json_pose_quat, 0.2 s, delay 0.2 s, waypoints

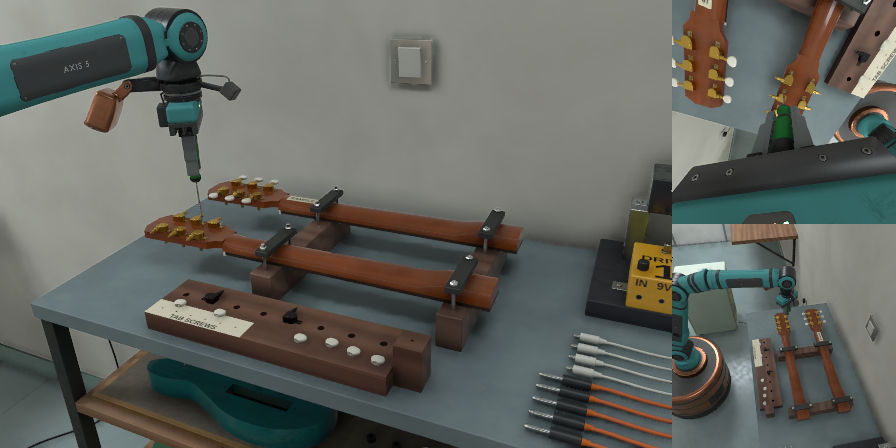R 772 -194 199, 1 1 -100, -87 -50 -1, 20. Base. Camera -72 -845 555, 83 37 -42, 39 -92 -4
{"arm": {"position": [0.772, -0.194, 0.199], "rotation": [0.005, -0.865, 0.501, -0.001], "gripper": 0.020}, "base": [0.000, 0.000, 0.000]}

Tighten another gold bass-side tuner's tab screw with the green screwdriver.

{"arm": {"position": [0.773, -0.194, 0.199], "rotation": [0.001, -0.951, 0.310, 0.000], "gripper": 0.000}}
